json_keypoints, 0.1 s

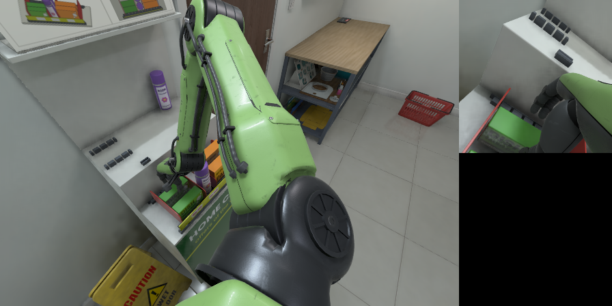R 433 -297 917, 0 1 -100, 99 -16 0, 52, tips 15 14 124, 23 80 125, 6 80 125, -10 40 66. Base. Head -62 48. Camera 87 -70 1481, 32 -59 -74, -88 -47 0
{"arm": {"points": [432.7, -297.7, 1036.6, 397.8, -290.9, 916.5, 468.6, -302.1, 916.7], "thumb": [15.0, 13.5, 124.1], "index": [23.4, 80.2, 125.3], "middle": [6.4, 80.2, 125.2], "ring": [-9.9, 40.1, 65.9]}, "base": [0.0, 0.0, 0.000], "head": [-1.081, 0.837]}

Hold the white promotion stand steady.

{"arm": {"points": [432.6, -297.8, 1035.9, 397.8, -291.0, 915.7, 468.8, -302.1, 916.0], "thumb": [14.3, 13.3, 124.1], "index": [23.3, 80.1, 125.4], "middle": [7.0, 80.6, 125.1], "ring": [-9.9, 40.1, 66.0]}, "head": [-1.079, 0.837]}
